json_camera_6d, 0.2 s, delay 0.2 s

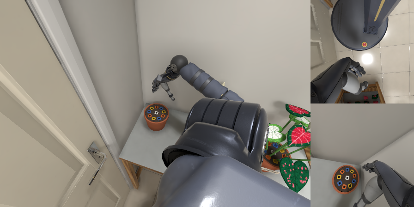R 34 -49 789, 10 75 65, -70 -41 59, 96, tips 13 -31 114, 21 106 124, 4 106 125, -13 107 122, -28 104 102. L -51 1000 507, 22 97 -6, 9 -8 -99, 21, tips 15 -29 124, 21 -64 125, 4 -65 125, -12 -65 122, -28 -67 109. Base. Head -56 49. Camera 1636, 0 -66 -75
{"right": {"position": [0.034, -0.049, 0.789], "rotation": [-0.711, 0.514, -0.481, -0.696, -0.413, 0.588], "gripper": 0.096, "thumb": [0.013, -0.031, 0.114], "index": [0.021, 0.106, 0.124], "middle": [0.004, 0.106, 0.125], "ring": [-0.013, 0.107, 0.122], "little": [-0.028, 0.104, 0.102]}, "left": {"position": [-0.051, 1.000, 0.507], "rotation": [0.972, -0.212, 0.105, 0.089, -0.085, -0.992], "gripper": 0.021, "thumb": [0.015, -0.029, 0.124], "index": [0.021, -0.064, 0.125], "middle": [0.004, -0.065, 0.125], "ring": [-0.012, -0.065, 0.122], "little": [-0.028, -0.067, 0.109]}, "base": [0.000, 0.000, 0.000], "head": [-0.978, 0.849]}

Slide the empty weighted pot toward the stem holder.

{"right": {"position": [-0.005, -0.037, 0.851], "rotation": [-0.859, 0.378, -0.344, -0.461, -0.279, 0.843], "gripper": 0.096, "thumb": [0.013, -0.031, 0.113], "index": [0.021, 0.106, 0.124], "middle": [0.004, 0.106, 0.125], "ring": [-0.013, 0.107, 0.122], "little": [-0.028, 0.104, 0.102]}, "left": {"position": [-0.051, 1.000, 0.507], "rotation": [0.972, -0.211, 0.105, 0.089, -0.085, -0.992], "gripper": 0.021, "thumb": [0.015, -0.029, 0.125], "index": [0.021, -0.064, 0.125], "middle": [0.004, -0.065, 0.126], "ring": [-0.012, -0.065, 0.122], "little": [-0.028, -0.067, 0.109]}, "base": [0.000, 0.000, 0.000], "head": [-0.977, 0.849]}
